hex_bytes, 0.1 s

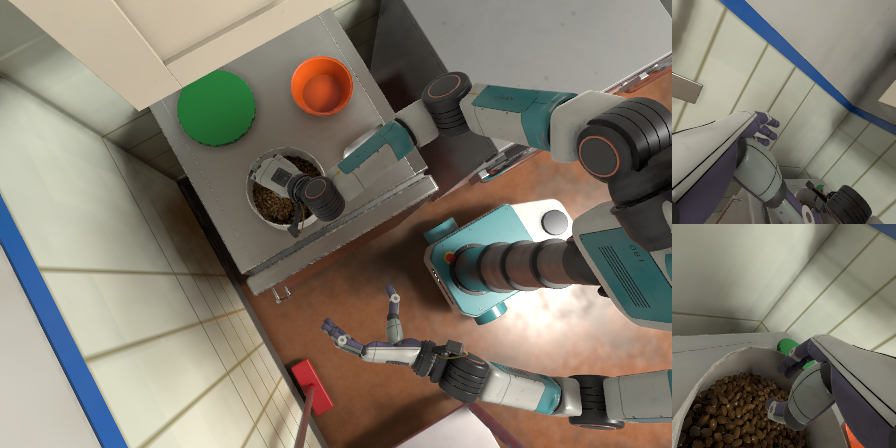R -160 1120 229, -21 97 14, -82 -25 52, 39, tips 15 21 122, 24 74 123, 7 74 123, -8 31 78, -18 32 70. L 39 890 -52, -48 26 84, 88 13 47, 93, tips 20 20 118, 24 -117 111, 5 -107 122, -13 -105 120, -28 -102 98. Camera 1207, 0 99 11, 100 0 0

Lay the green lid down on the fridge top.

81285581280080080095D800800800800800800800800800800800800800800800800800800800800800000800800800800800800800800800800800800800800800
